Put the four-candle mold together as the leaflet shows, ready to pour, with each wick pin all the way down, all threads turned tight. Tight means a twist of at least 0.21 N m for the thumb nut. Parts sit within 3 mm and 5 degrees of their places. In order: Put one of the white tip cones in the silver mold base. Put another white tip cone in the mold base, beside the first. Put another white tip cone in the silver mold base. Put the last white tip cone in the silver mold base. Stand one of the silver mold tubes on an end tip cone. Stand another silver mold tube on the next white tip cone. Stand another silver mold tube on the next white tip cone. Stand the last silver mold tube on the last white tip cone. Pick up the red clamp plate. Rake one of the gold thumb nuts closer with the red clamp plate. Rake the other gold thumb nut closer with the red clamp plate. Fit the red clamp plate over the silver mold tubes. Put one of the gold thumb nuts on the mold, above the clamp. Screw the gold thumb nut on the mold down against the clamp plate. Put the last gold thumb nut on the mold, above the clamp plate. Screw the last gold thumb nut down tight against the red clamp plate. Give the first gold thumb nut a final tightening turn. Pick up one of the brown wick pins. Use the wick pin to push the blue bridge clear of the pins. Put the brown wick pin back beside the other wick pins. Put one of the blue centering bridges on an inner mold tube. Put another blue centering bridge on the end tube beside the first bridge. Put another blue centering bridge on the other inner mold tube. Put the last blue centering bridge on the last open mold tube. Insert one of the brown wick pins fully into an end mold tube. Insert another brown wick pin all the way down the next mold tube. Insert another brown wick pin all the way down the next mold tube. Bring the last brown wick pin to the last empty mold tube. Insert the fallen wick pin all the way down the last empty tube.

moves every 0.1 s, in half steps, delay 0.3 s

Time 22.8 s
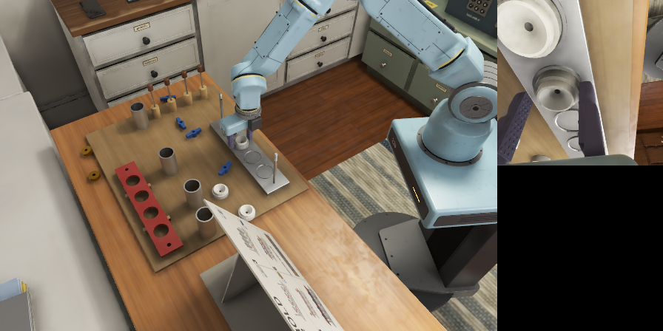C550 R497704444498600499584502554049e554595460

R472502437501464498500
R471504434500464500500
R469504433500462500500
R468506435500462500500
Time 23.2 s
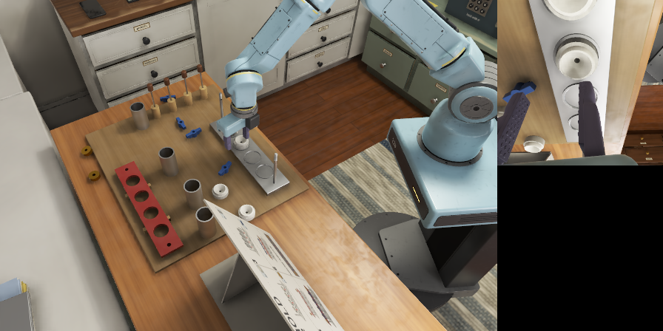C550 R495698438499600500575501566052e555593458

R469506433500462500500
R471504434502464501500
R471504434502464501500
R472506437501464498500
